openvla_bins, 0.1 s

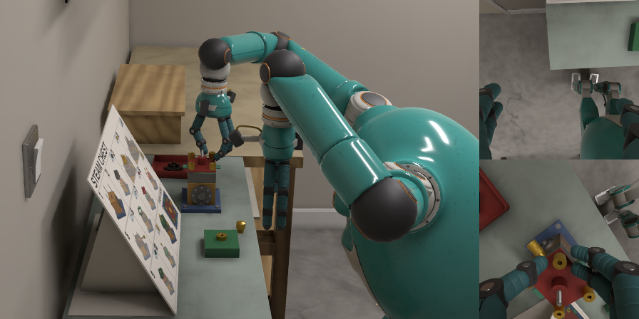R -65 -21 1889, -4 93 37, 86 22 -46, 26, tips 0 -22 145, 12 21 146, -12 21 147. L 60 74 1385, -4 93 37, 4 -37 93, 126, tips 0 75 145, 12 -74 147, -12 -74 147. Camera 792, 4 -93 -36

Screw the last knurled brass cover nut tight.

127 130 123 128 128 128 51 128 128 128 128 128 128 128 128 128 128 128 128 128 128 128 255 128 128 128 128 128 128 128 128 128
